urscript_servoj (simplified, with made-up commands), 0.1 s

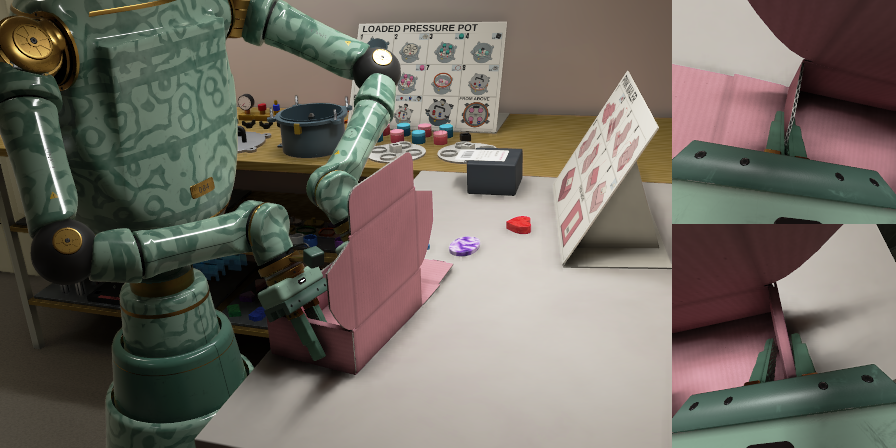R joints 38 26 -69 97 39 -93 90, 473 -122 812, 51 -6 -86, 4 -99 10, 23. L joints 69 24 -113 96 45 -76 125, 467 107 798, 53 2 -85, 4 -100 0, 2. Torso joints 383. Base. Camera 1154 -1005 1480, -54 75 -38, 83 56 -8
right: servoj([0.6677, 0.4550, -1.1966, 1.7007, 0.6745, -1.6175, 1.5730])
right: rq_move(203)
left: servoj([1.2090, 0.4230, -1.9790, 1.6772, 0.7909, -1.3309, 2.1839])
left: rq_move(250)
set_torso([0.383])
set_base([0.000, 0.000, 0.0000])

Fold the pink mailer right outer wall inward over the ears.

right: servoj([0.6720, 0.4459, -1.1973, 1.6897, 0.6747, -1.6172, 1.5711])
right: rq_move(255)
left: servoj([1.1918, 0.4118, -1.9885, 1.6326, 0.7717, -1.2803, 2.1624])
left: rq_move(255)
set_torso([0.382])
set_base([0.000, 0.000, 0.0001])
